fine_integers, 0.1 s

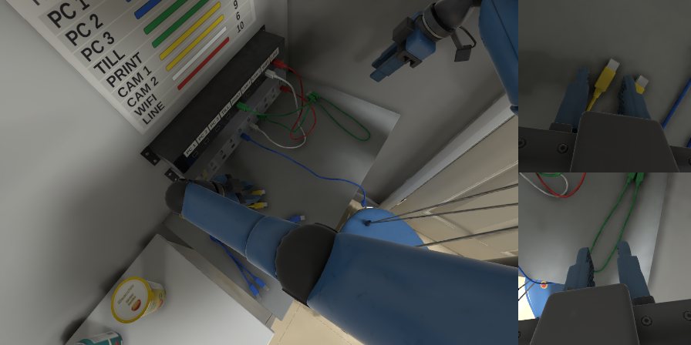R 384 -258 1016, 46 15 -87, 31 -95 0, 28. L 529 131 831, -27 -56 -78, -90 44 -1, 34. Base. Camera 308 269 1464, 34 -29 -90, -81 -57 -13
38382,-25775,101593,-29348,-4622,-7623,2815,52892,13067,83085,13330,-21504,4775,3392,0,0,0

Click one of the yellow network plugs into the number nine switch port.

38378,-25768,101595,-29350,-4624,-7615,2815,52841,12711,81854,13360,-21478,4712,3392,8,0,0
